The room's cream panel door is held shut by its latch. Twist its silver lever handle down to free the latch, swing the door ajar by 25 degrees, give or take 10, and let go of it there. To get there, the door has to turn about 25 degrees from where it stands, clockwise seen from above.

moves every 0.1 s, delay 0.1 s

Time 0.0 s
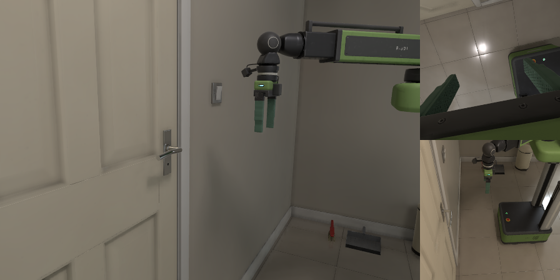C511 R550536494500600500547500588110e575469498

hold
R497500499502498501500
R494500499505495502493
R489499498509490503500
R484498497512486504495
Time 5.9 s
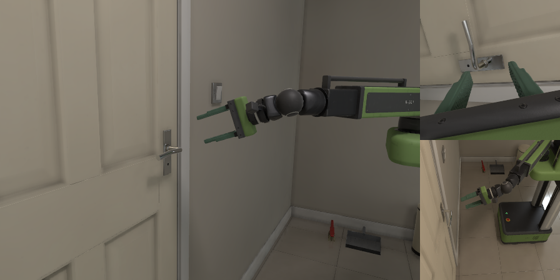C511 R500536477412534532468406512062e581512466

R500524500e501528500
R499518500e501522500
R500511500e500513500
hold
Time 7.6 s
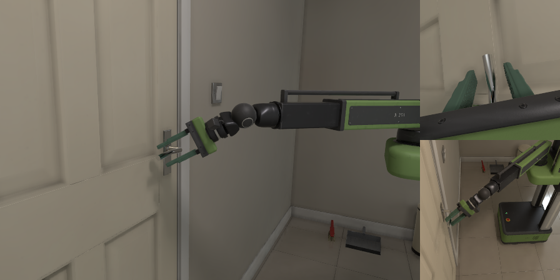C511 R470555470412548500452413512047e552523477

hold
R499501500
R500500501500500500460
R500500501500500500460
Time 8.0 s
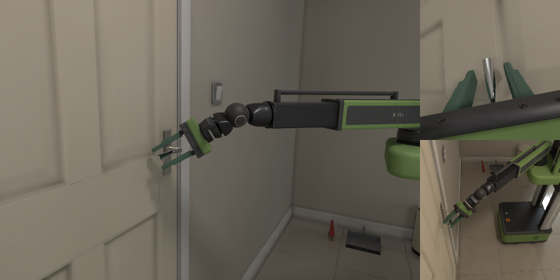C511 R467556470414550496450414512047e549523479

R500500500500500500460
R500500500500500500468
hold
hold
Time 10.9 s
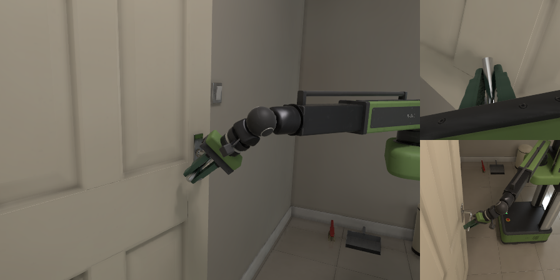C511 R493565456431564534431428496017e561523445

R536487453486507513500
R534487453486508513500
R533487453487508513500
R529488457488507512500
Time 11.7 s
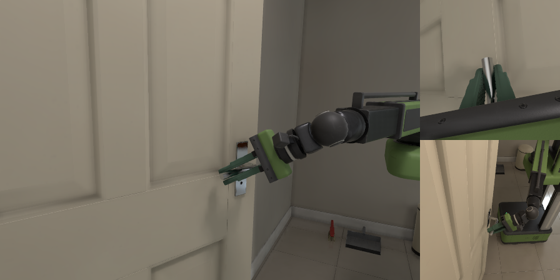C511 R514556427420550533459414532017e586523422

hold
hold
hold
R499500498501498499523
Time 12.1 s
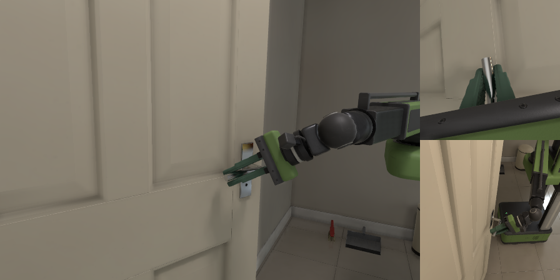C511 R516556424420550534461414533017e588523419

hold
R500502499
hold
R505497496500500501515
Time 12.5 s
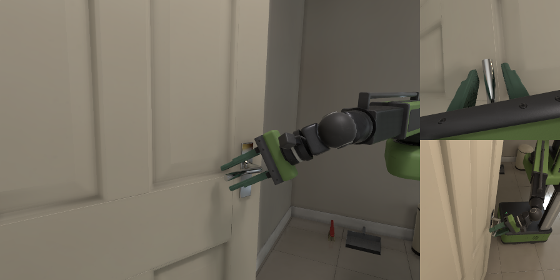C511 R516556424420550533460414532040e588523419

R512490488502500505500
R522483477503500508500
R530479468504500509500
R532480466504500509500
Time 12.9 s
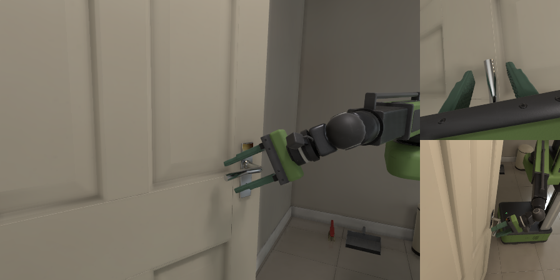C511 R519554420418546534463412531055e592523415

R530484469503500507500
R522490477
hold
R504498495500500501500
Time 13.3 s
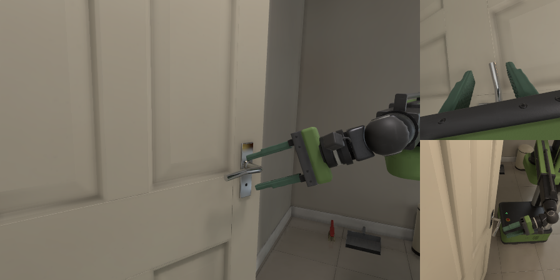C511 R529548410414538535471408527055e603523405

hold
hold
hold
hold
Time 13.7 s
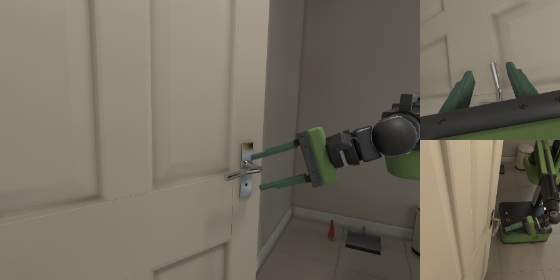C511 R531547408414537535472408527055e604523404

hold
hold
hold
hold
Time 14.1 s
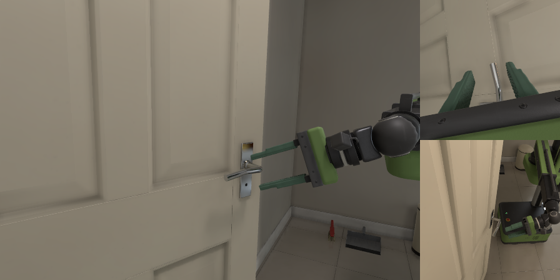C511 R531547408414537535472408527055e604523404

hold
hold
hold
hold
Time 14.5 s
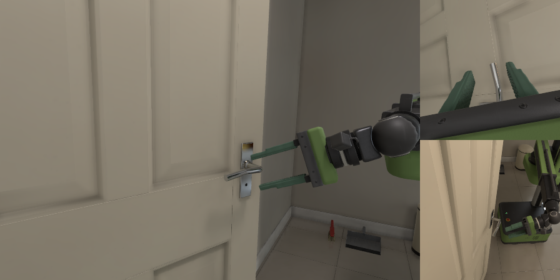C511 R531547408414537535472408527055e604523404

done
